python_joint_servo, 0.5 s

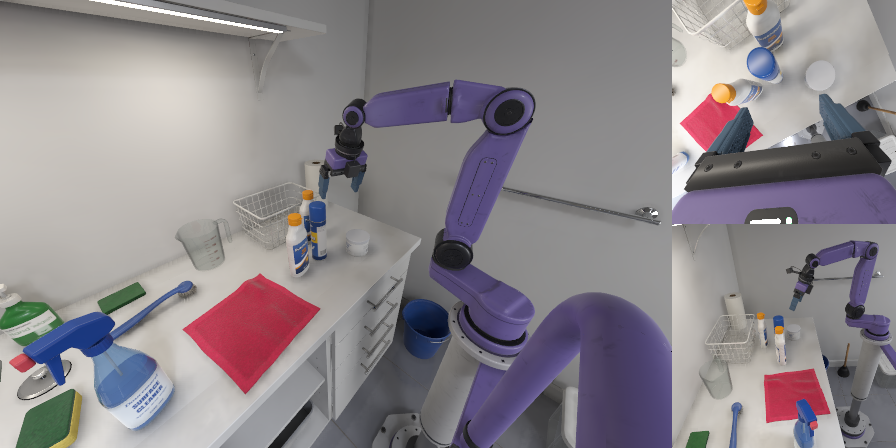R joints 18 -35 -8 106 -14 66 -138, 444 8 292, 33 -13 -94, -35 -94 0, 94. Camera 40 473 547, 57 -64 -51, -75 -67 0
arm.servo_j([0.310, -0.610, -0.134, 1.858, -0.242, 1.143, -2.409])
arm.gripper.move(0.094)

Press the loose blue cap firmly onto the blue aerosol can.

finish()
